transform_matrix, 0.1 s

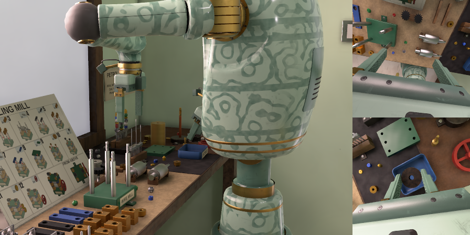R 288 -287 80, 49 -9 -87, -18 -98 0, 45. L 346 118 220, 1 1 -100, 2 -100 -1, 110. Base. Camera -320 1424 491, 36 -91 -19, -93 -37 1
right matrix: 0.855 -0.181 0.486 0.288 -0.158 -0.983 -0.088 -0.287 0.494 -0.001 -0.869 0.080; gripper: 0.045
left matrix: 1.000 0.017 0.007 0.346 0.017 -1.000 0.008 0.118 0.007 -0.008 -1.000 0.220; gripper: 0.110
base: 0.000 0.000 0.000

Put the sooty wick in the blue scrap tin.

right matrix: 0.855 -0.181 0.486 0.288 -0.158 -0.983 -0.088 -0.288 0.494 -0.001 -0.870 0.074; gripper: 0.040
